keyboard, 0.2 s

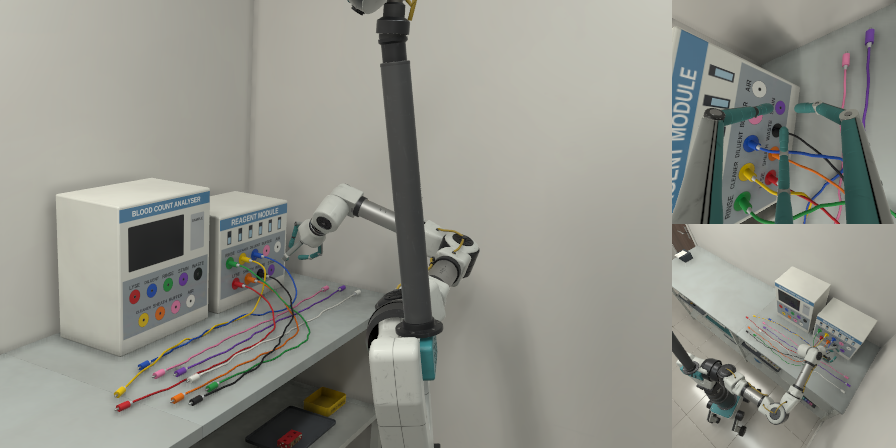R -98 606 2133, -37 60 71, 27 80 -54, 38, tips 0 -25 200, 22 13 199, -22 13 200. Base. Camera 1660, 1 23 97, 100 -6 0

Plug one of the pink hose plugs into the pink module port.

> d15 f11 w11 e8
